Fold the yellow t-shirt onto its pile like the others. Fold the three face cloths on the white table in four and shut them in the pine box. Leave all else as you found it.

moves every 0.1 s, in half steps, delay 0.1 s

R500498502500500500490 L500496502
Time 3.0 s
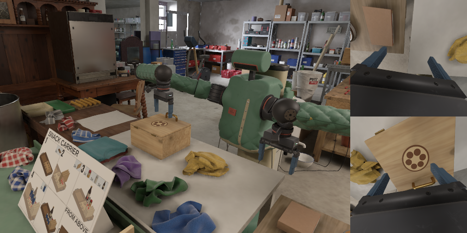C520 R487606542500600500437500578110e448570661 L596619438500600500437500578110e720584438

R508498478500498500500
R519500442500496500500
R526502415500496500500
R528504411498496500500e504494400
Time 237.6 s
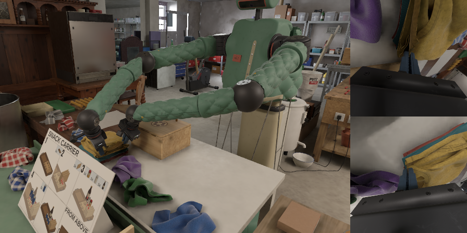C520 R417640495506592539441472575003e463541583 L438639524465585539433448553003e569553456

R506496500 L506498498
hold
hold
hold
R504498500500500500527 L502496502500500502527
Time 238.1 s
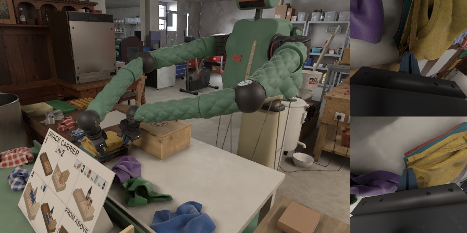C520 R418640494506592539441471575003e464541582 L438639524465585540433448553003e570554456

hold
hold
R502494502
hold
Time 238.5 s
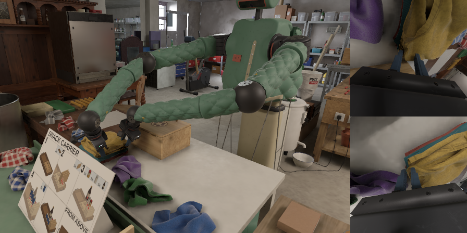C520 R418640494506592539441472575024e464542582 L438639524464585540433447553030e570554455

hold
hold
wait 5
R506486496 L508486494
R510476488 L516476488
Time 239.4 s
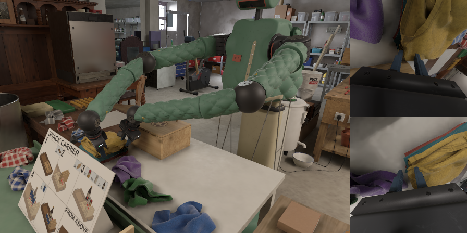C520 R418640494506592539441472575030e464542582 L438639524464585540433447552030e570554455

R514470484 L518470484
R514468484 L520468484e506492492
R512462484 L520460482
R512454484 L520454480
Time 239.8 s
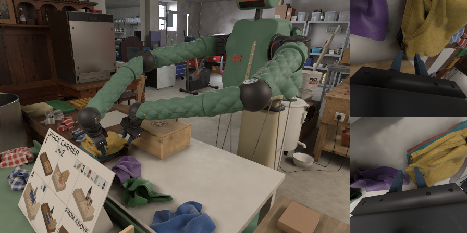C520 R420635491506592539441472575030e465539580 L442634520464585540433447552030e574550451

R516448484498500498500 L523450472498500498500
R522446486496500492500 L529446465494502496500
R528442491492502486500 L537444455490504492500e516464482
R532438493488502482500e502492496 L541440445486504490500e518454480
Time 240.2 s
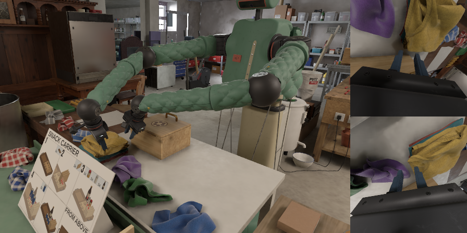C520 R423624487508592538440474576030e464534580 L447624514466586538433449554030e579543446

R534436495488502478500e500492498 L543438441484506490500e520452484
R536440495488502478500 L547442443484506490500e518458484
R540452497488502488500 L559456445488504490500e530468479
R546464497490502498500 L573472449490502490500e540474475
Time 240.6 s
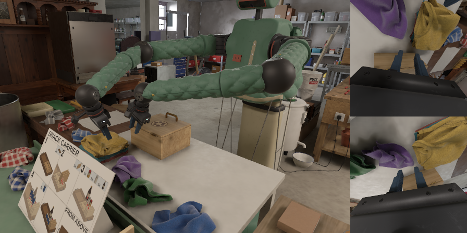C520 R430611485522593529438490578030e460528586 L456611502473592529432460561030e586530440

R550472497492500502500 L581482452490500492500e547480473
R552476497492500504500 L585484452492500492500e553488473
R550474497492500506500 L585484450492500492500
R550476497492500508500 L585486454492500492500
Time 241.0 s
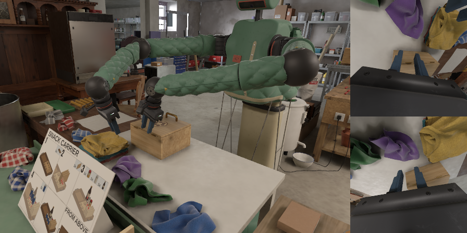C520 R440605484521595522439495579030e456523594 L472607490478595523430468564030e599523432

R550480497492500506500 L585488456492500492500
R548476497492500506500 L581484454492500494500
R548476499492500506500 L581486454490500492500e556480483
R550476497492500506500 L581486454492500492500e550476487
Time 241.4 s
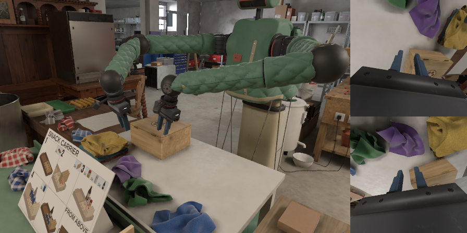C520 R451601483516597517439496579030e454519598 L491604480483597517429476566030e616519426

R552484497494500506500 L579490452492500492500e554488487
R556490493494500504500 L577496446494500492500e558498487
R562500489494500504500 L573502443494498494500e558500489
R566508487494500504500 L571508439494500494500e556506491
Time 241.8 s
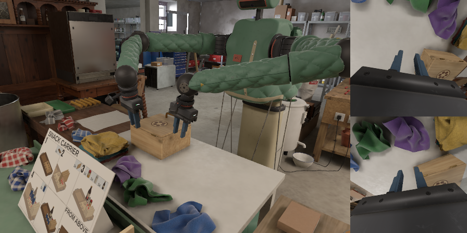C520 R462598481511599512439497579030e454515599 L508602468488599511428483567030e631514422

R564508489494500504500 L569508439496500494500e554508493
R566508489494500504500 L569508439496500494500e552506495
R566508489496500504500 L569508441494500494500e550508497
R566506489496500504500e515506462 L569508441494500494500e550508499
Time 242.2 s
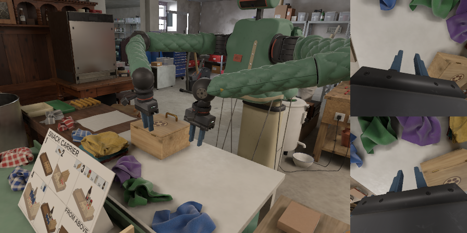C520 R476600478507599508439498579030e455515597 L524605454491599508427488567030e647514421

R566506487494500504500 L571506439496500494500e552508499
R564506487494500504500 L569506439496500494500e548504501
R566512489494500504500 L571508439494500494500
R562506487494500504500 L567506439494500494500
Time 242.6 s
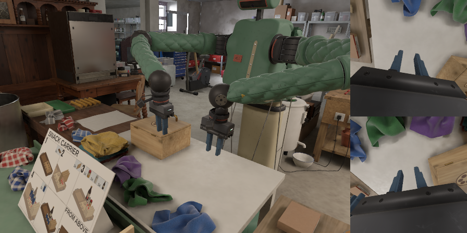C520 R491603474504600504439499579030e457515591 L539607440495600504427494568030e662514420

R566504487494500504500 L569506437494500494500
R562508489496500504500 L565506445496500494500e538504503
R538504495 L541502467
R512498500498500500500
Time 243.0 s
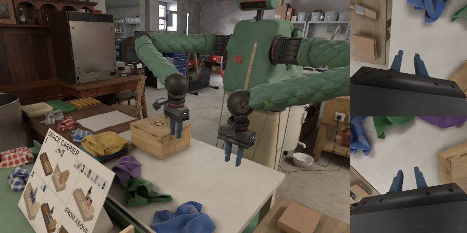C520 R505605471500600501439500580030e460515585 L554609426499600501427499568030e676516422

hold
L496494504498500500500
R500496504
hold
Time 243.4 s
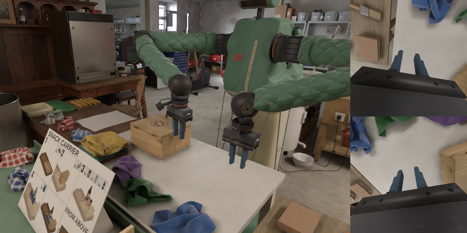C520 R506605471500600500439500580030e461515584 L556610425500600500427500568030e677515422

hold
hold
R498498504 L498496506
R496498506
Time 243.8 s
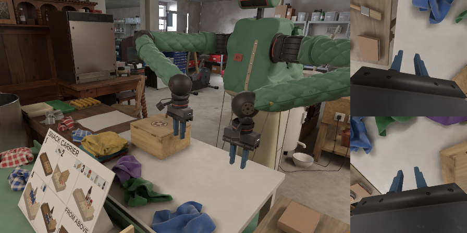C520 R507605470500600500439500580030e461515584 L556610425500600500427500568030e677515422

L498496506
hold
hold
hold
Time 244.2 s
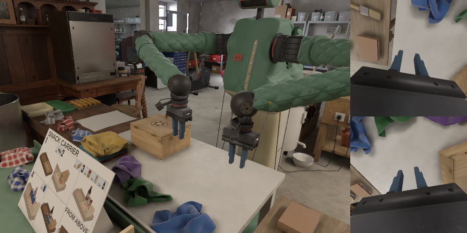C520 R506605471500600500439500580030e460515585 L555610425500600500427500568030e677515422

R466498519500502500510
R429500535500504500500
R413500544500506500500
R413500542500506500500
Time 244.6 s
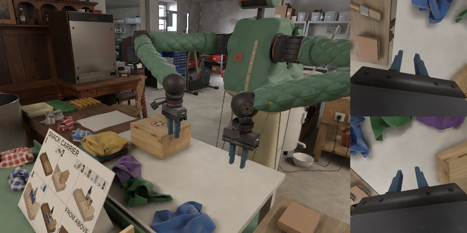C520 R499605474500600500441500580040e458515590 L556610425500600500427499568030e677515422

R415502540500504500500
R415502540500504500500
R417500540500506502500e487508534
R417500540500506502500e489504532 L502498502
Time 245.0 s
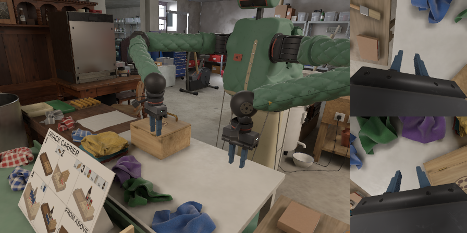C520 R479606483501600500444500583040e452516602 L555609425500600500427500568030e677516422

R417500540500504500500e489512534
R413500542500504500500e489516536
R417500542498506500500e491514530
R415502542500506500500e493514528
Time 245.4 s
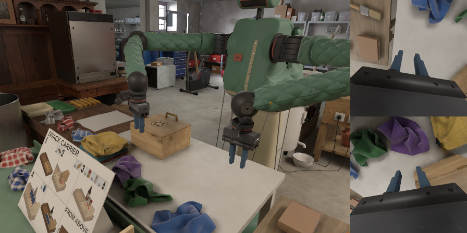C520 R461607491500600500447500585040e449516613 L556609425500600500427500568030e677515422

R417500540500504500500e494514522
R417500540500504502500e496514518
R417502540500506502500e496516516
R417500540500506500500e496518512
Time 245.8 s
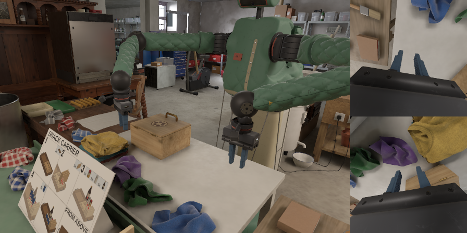C520 R442608499500600500450500587040e447516622 L555610425500600500427500568030e677516422

R413498542500506500500e496514510
R417508542500504500500e498522504
R419514538e500522496
R417524534
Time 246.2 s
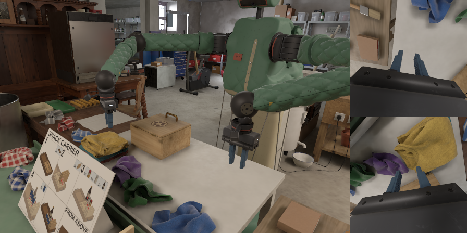C520 R423609507501600500454500589040e445518628 L556610425500600500427500568030e677515422

R421532532
R421532534
R419530534
R425532532
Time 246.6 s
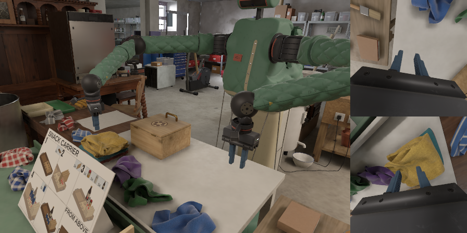C520 R405616514501600500454500589040e445523630 L556610425500600500427500568030e677516422

R446536523
R468542515
R486548508
R496548504
